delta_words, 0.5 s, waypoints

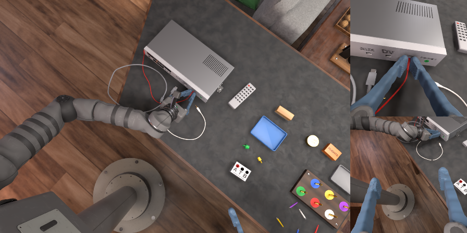R 98 613 -183, -40 66 64, 89 11 45, 124. L 76 909 267, 55 56 62, 75 0 -66, 5. Camera 947, 1 98 18, 100 -1 0

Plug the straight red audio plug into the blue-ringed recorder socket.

R away 1 L left 1 up 1 tipaway 0 open 28
